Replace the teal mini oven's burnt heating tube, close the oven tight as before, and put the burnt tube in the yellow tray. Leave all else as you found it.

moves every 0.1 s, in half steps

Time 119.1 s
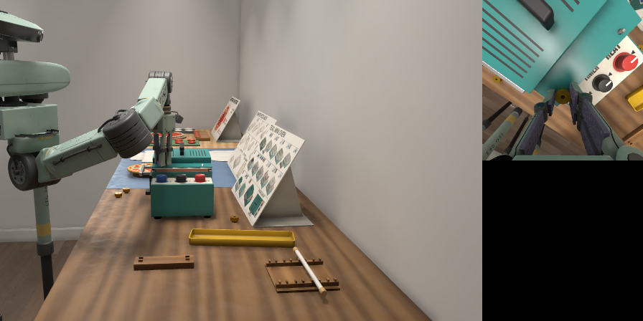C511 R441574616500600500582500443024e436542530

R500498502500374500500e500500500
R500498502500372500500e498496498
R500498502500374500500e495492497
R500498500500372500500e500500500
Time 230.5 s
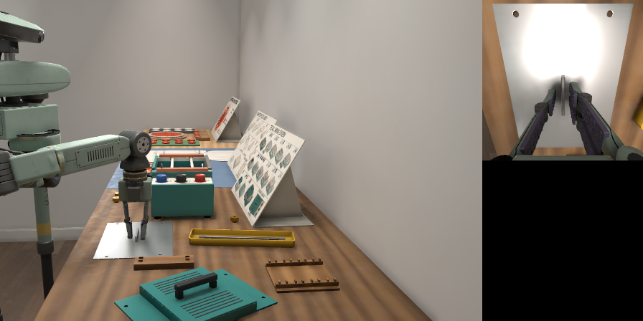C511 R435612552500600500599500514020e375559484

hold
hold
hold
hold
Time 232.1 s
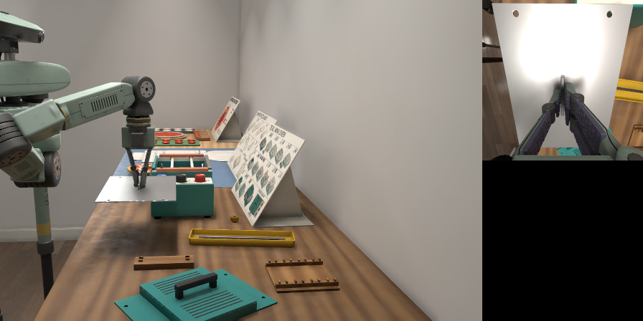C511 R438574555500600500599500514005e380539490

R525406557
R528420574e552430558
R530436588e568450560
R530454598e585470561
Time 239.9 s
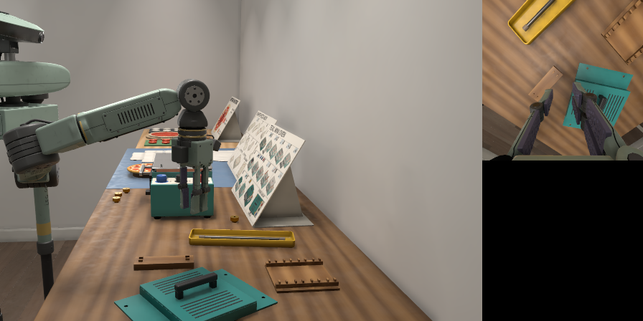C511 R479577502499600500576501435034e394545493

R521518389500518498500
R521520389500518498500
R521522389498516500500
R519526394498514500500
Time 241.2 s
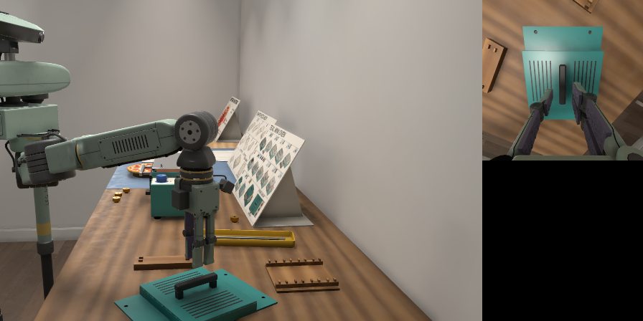C511 R485591465500600500562500422034e403552495

R500522500
R500546502
R500562500
R500558502500500500500
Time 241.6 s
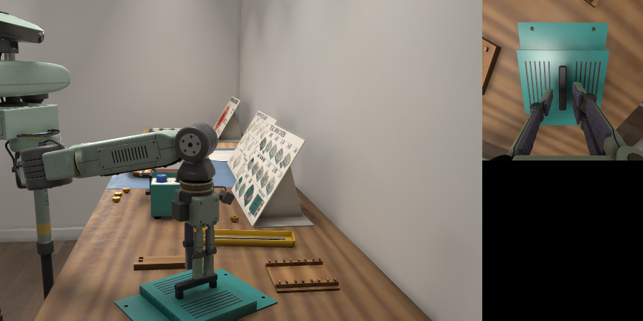C511 R485598465500600500562500422034e401556493

R500546500
R500534500
R500518500
hold
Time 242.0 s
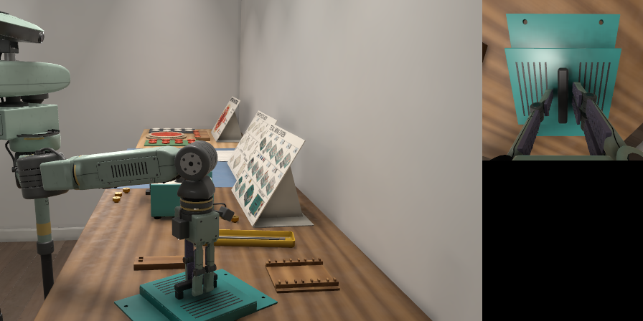C511 R485606465500600500562500422034e400560491

hold
R500500500500500500473
hold
hold
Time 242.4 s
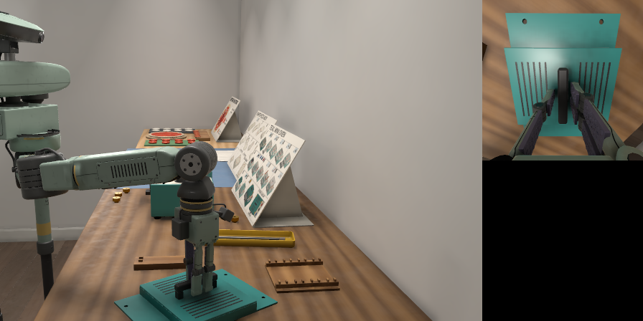C511 R485606465500600500562500422024e400560491

hold
hold
hold
hold
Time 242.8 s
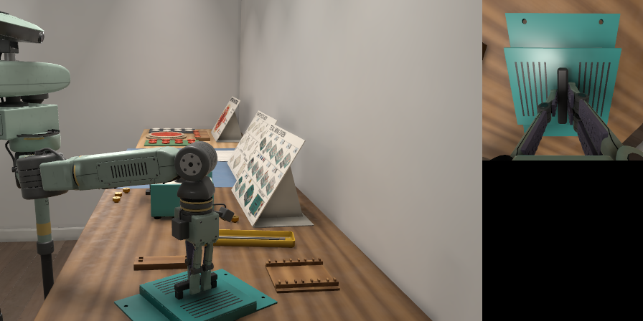C511 R485606465500600500562500422015e400560491

hold
hold
hold
R500480502
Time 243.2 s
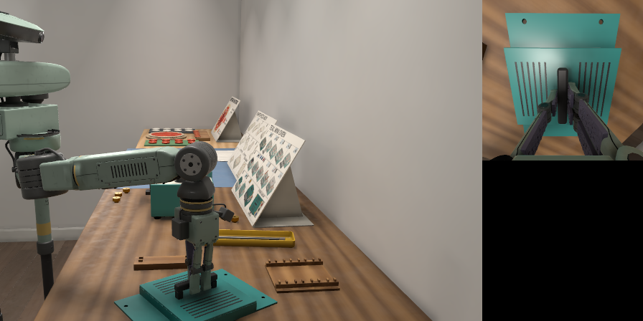C511 R485606465500600500562500422015e400560491

R499458508500498500500
R495438531500494500500
R489430557498490500500
R487436581500488500500
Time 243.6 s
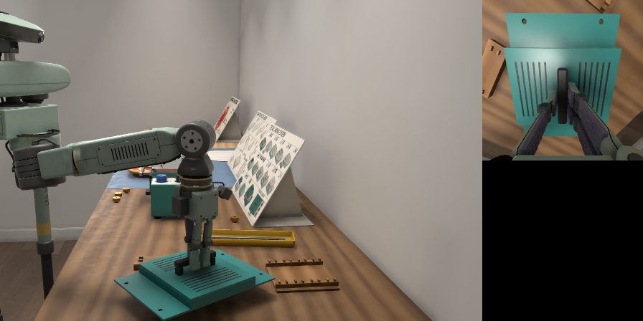C511 R484594473500600499566499425015e398555492

R485442594500486500500e473464498
R482450604502484500500e472458501
R481454606500482500500e478460504
R479458611502482502500e486472504
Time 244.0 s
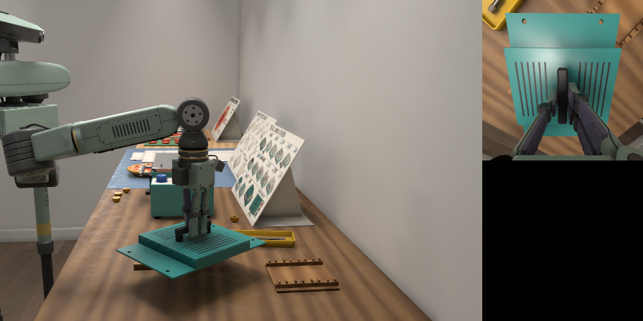C511 R480585494501600499574499433015e393547491

R479462611502482502500e495474507
R481464608502482502500
R481466610500482500500
R481466610500482500500
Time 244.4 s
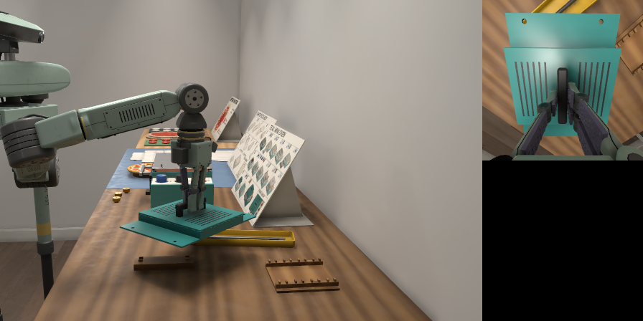C511 R476578516500600499582499443015e392542493

R480468613502480500500
R479470611502480502500
R482472612500480502500
R482472614500480500500
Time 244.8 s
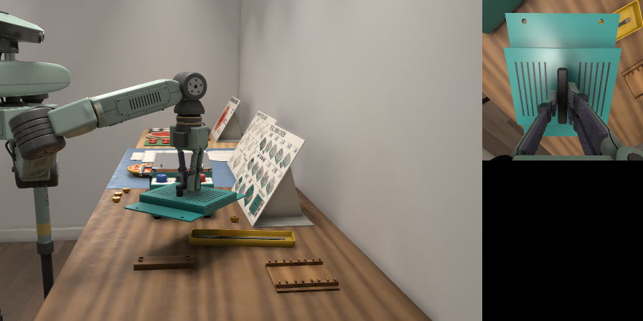C511 R473573539500600499589500455015e396538497

R481474610502480500500
R479474611502480500500e543494527
R480474613500480500500
R481478610500482500500
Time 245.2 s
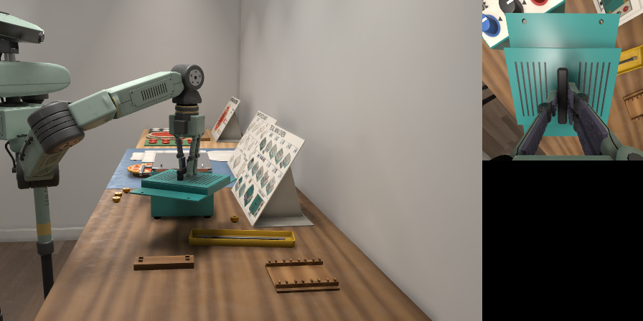C511 R469568561500600499595500467015e404535502

R482476612502482500500
R482478612502480500500
R481480610502480500500
R481480610500480500500
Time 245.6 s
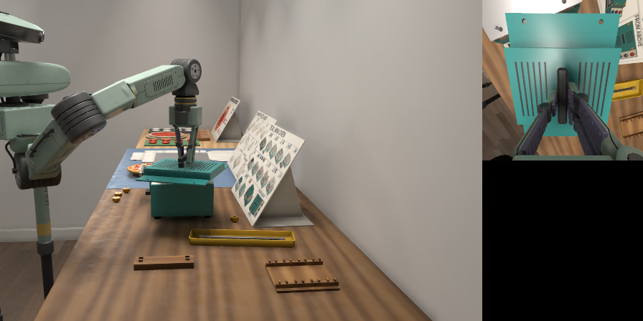C511 R465565584500600500598500480015e413530512

R480480613500482500500
R480480615500482500500e556492570
R480482613502482500500
R482484612502482500500e559506580
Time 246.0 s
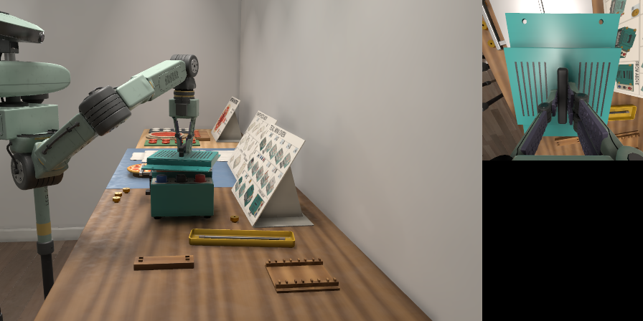C511 R461561607500600499600500493015e424528527

R482486612502482500500e558510586
R480488615502482500500e549506591
R479490611500484500500
R479492611500484500500
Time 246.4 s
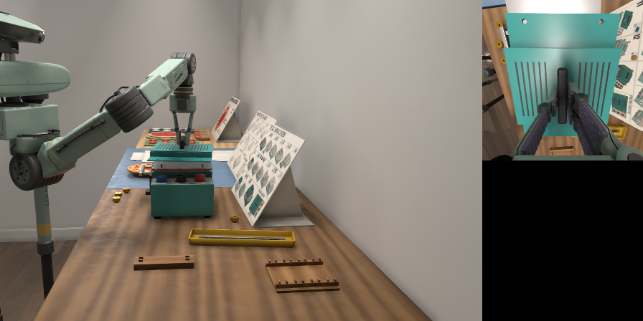C511 R457559630500600499600500505015e434528546

R481498610502486500500
R485506594502488500500
R487514571502492498500
R494520537502494498500
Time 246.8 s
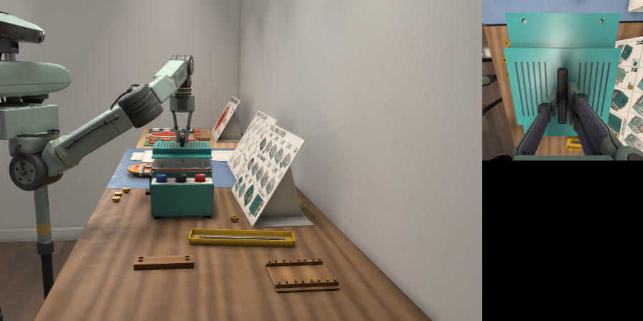C511 R454562648500600499599500513015e437527562

R498524514
R500518500
R500506498
hold
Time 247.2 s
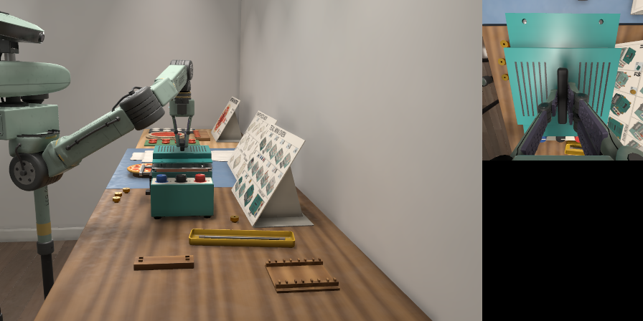C511 R454565648500600500599500514015e438529563

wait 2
R500498498
R500500498
R500504500
R500506500
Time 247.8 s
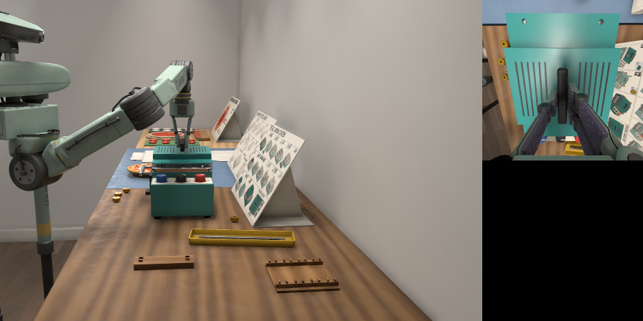C511 R454566648500600500599500514015e438529563

R500506500
R500506500
R500506500
R500506500
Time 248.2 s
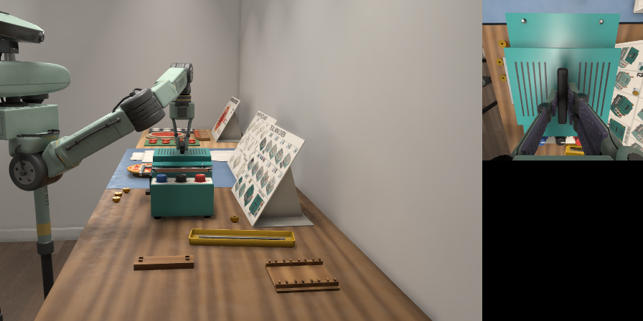C511 R454568648500600500599500514015e439530562

R500504498
R500504498
R500502500
hold
hold
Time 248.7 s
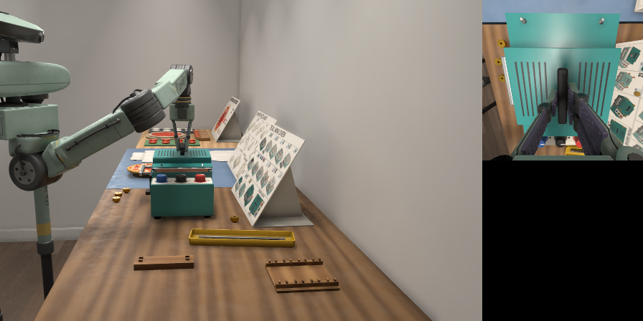C511 R454569648500600500599500514015e439531562

R500502500500500500519
hold
hold
R500500500
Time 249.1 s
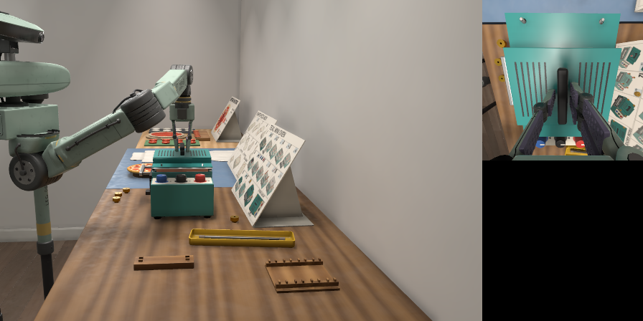C511 R454569648500600500599500514029e439531562

hold
hold
hold
hold
R500480500
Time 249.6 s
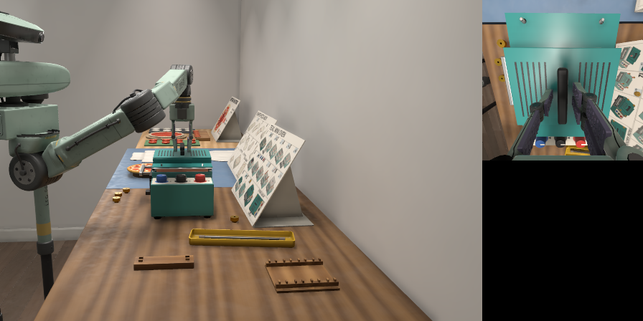C511 R454569648500600500599500514034e439531562

R500462500498500500504
R500452500
R503458495500506500500
R519472477500518500500
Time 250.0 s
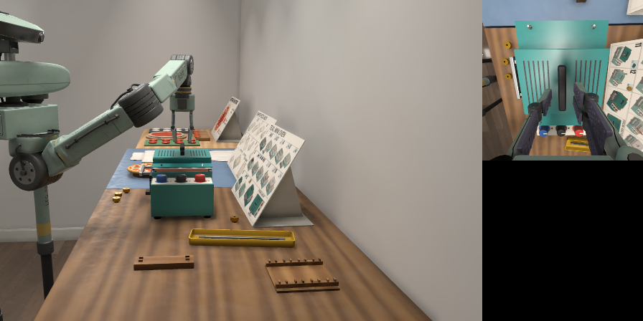C511 R454560648500600500599500511038e437527564

R536484458500534500500e499504472
R555498436500554500500e505520457
R566508422500570500500e501518445
R573516415500580500500e490504441
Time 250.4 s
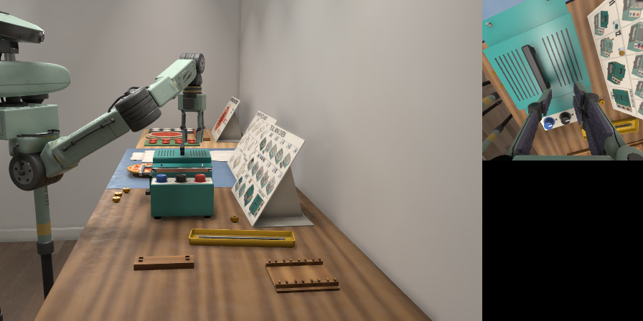C511 R466560634500600500596500471038e437529556

R572520417500582500500
R568526420500584500500
R566530420500584500500
R568534418500586500500e497520458
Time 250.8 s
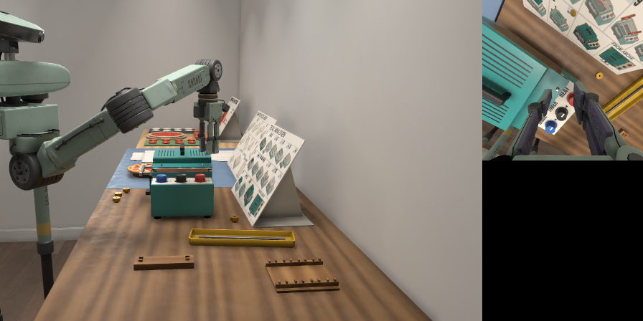C511 R480565618500600500563501422038e434529545

R566538420498582498500e504532463
R567548424498578498500
R563554427500570498500
R558560432500550500500
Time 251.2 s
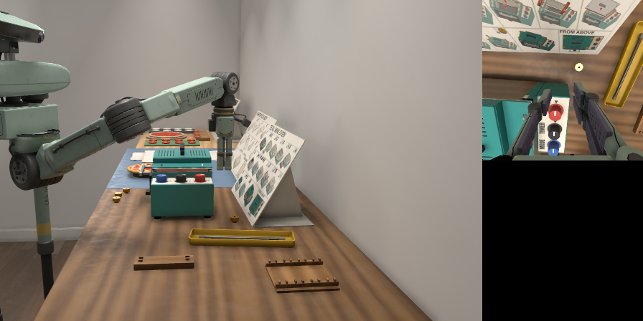C511 R493575602500600500516500401038e434535538

R553568437500528500500
R544582448500512500500
R534590460
R519578479
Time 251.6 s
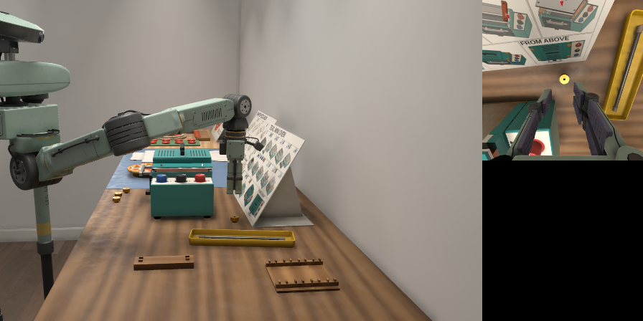C511 R501592592499600500507500400038e435542532

R507562491
R500534500
R500512500500500498500
hold
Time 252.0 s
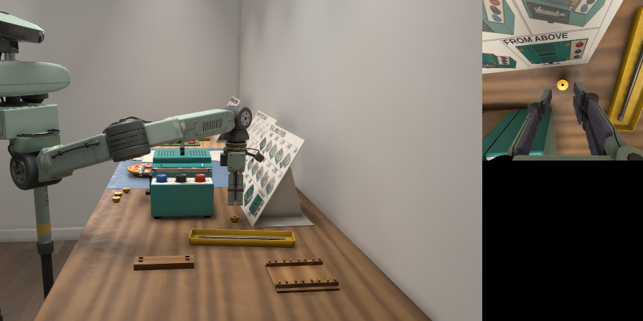C511 R501598592500600500507500400038e436546531

hold
hold
R500522500
R500546502
R500560502
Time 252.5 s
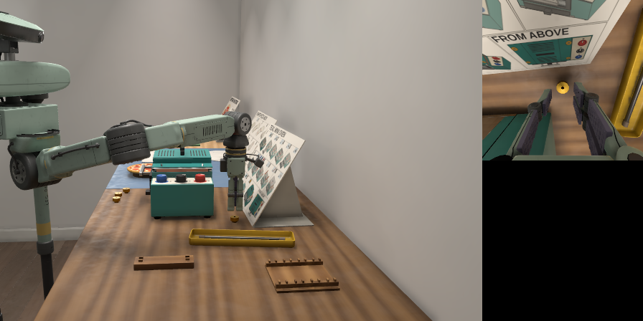C511 R502604592500600500507500400038e436548530

R500556500
R500546500
R500534498
R500516502
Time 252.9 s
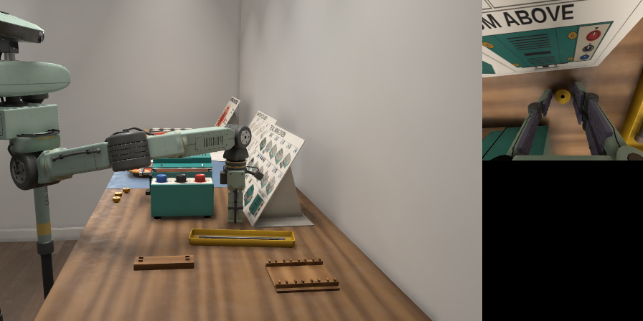C511 R502613592500600500507500400038e437552529

hold
R500500500
R500500498500500500483
hold
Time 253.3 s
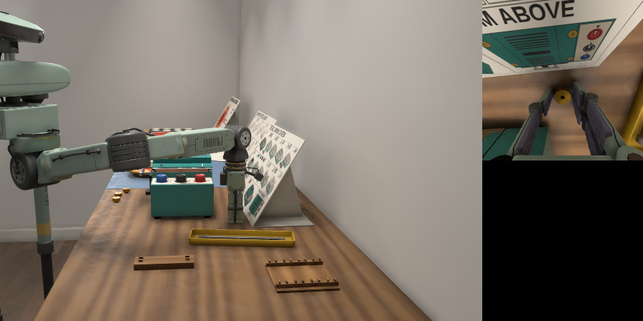C511 R502613592500600500507500400034e437553529

hold
hold
hold
hold
R500500500500500500495
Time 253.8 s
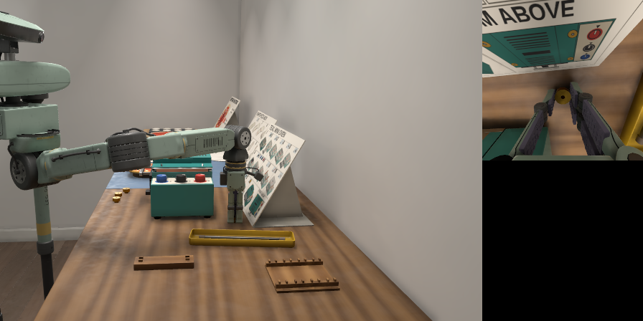C511 R502613592500600500507500400024e437553529

hold
hold
hold
hold
R500474500500488500500
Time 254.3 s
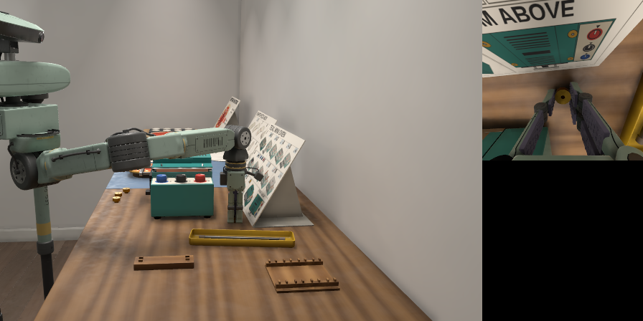C511 R502613592500600500507500400024e437553529

R500448502500470500500
R498418502500436500500
R496406503500406500500
R495398507500390500500
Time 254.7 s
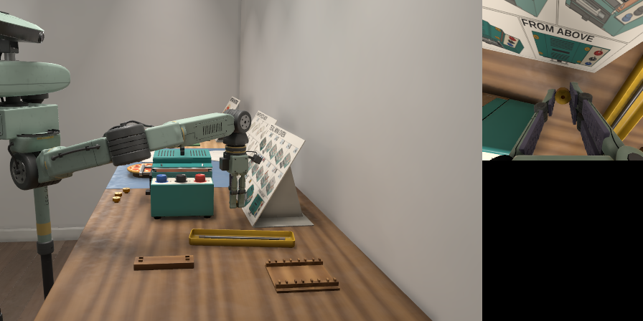C511 R501598592500600500547500412024e436548530

R490404512498386500500
R486410516498384500500
R483416519500384500500
R477418522500384500500
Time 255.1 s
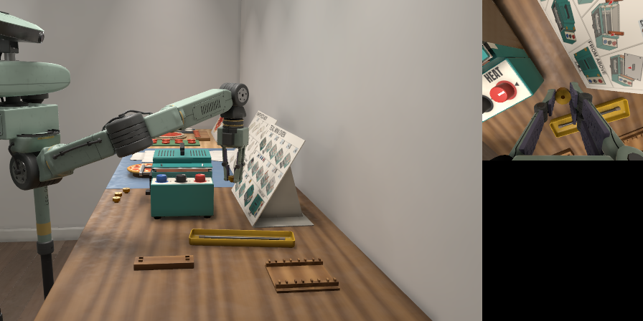C511 R499579595500600500596500473024e436542534

R474424527498386500500
R471428533498384500500
R467432536498386502500
R464436538500386502500
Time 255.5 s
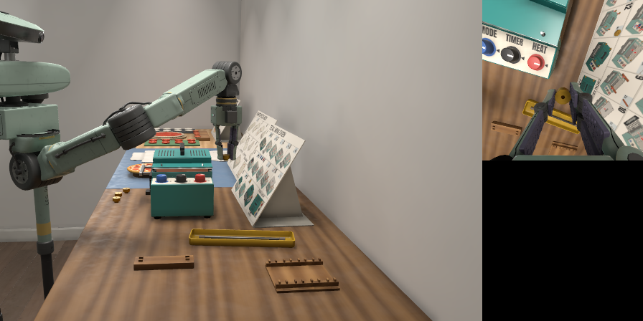C511 R493564602500600500586500551024e437538540

R460438541500384500500
R455446546500384500500e494470527
R451452550500386500500e490462528
R449468551498394500500e492470526
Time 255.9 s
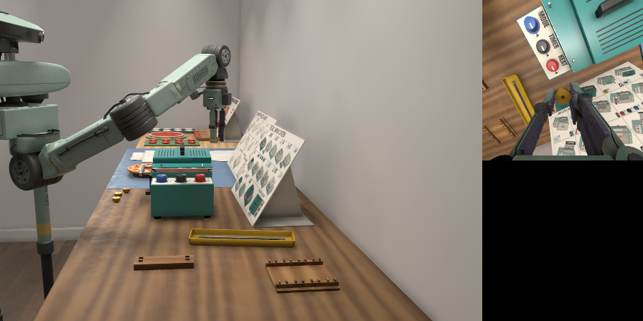C511 R484553611500600500521500598024e436532545

R451488550500404502500e501490520
R460520541500412502500e509514509
R471548531500414502500
R482574517500410500500
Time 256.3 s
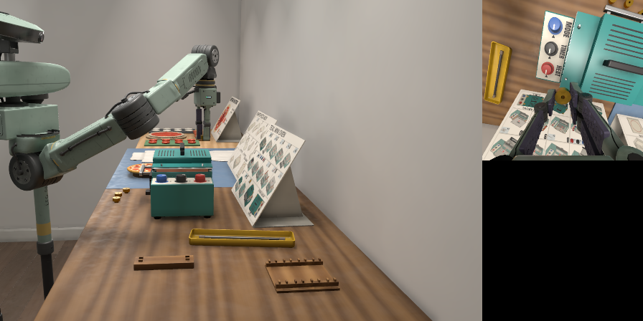C511 R475555619500600500457500591024e438534548

R491588509500408500500e519554479
R498580502500436502500e506530475
R500556500500472502500e499514480
R500528500
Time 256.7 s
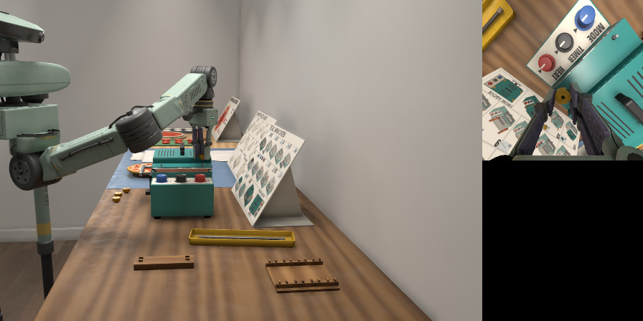C511 R474571621500600500422500563024e440541544

R500510500
R500500500500500500500
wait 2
R500500500
R500502498
R500506498500500498500
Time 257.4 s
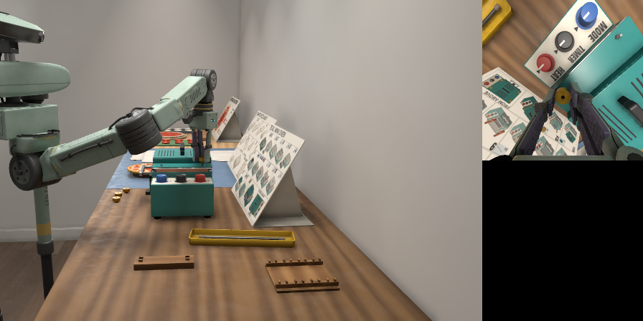C511 R474572621500600500422500562024e440542543

R500508500
R500508500
R500508500
hold
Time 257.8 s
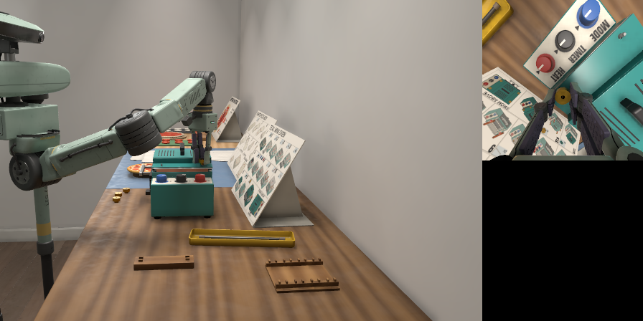C511 R474574620501600500422501562024e440543542

hold
R500500500
hold
R500500500500508500500
R500502500502548500500
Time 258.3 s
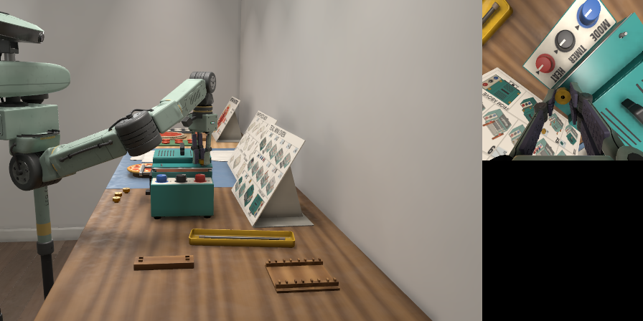C511 R474574620500600500423501564024e440543542

R500502500502594500500
R500504500500620500500
R500504500500624500500
R500504500500622500500
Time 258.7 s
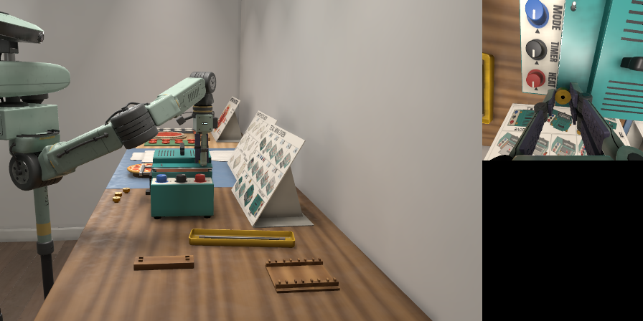C511 R474574620500600500486500599024e437538541

R500504500500624500500
R500504500502626500500e491484497
R500504500502624500500e497494496
R500504500500622500500e502504498
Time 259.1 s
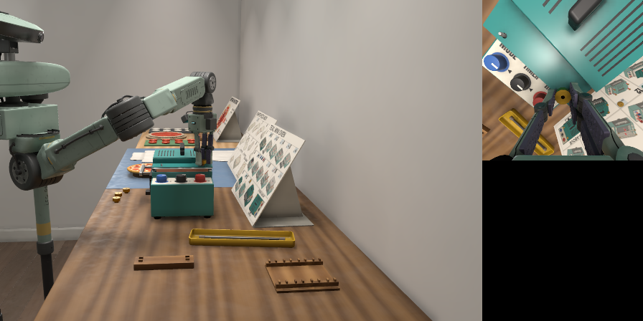C511 R474574620500600500567500574024e435533541

R500504500500624500500e500500500
R500504500500624500500e500502500
R500504500500626500500e502506500
R500504500500624500500e502504498
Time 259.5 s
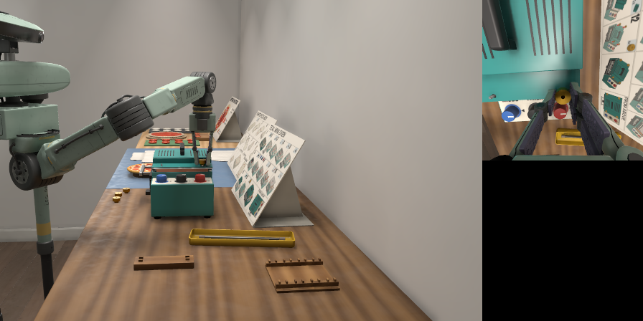C511 R474574620500600500600500496024e435534541

R500504500502626500500e502504498
R500504500500626500500e500500498
R500504500500624500500e500502498
R500504500500624500500e500498500
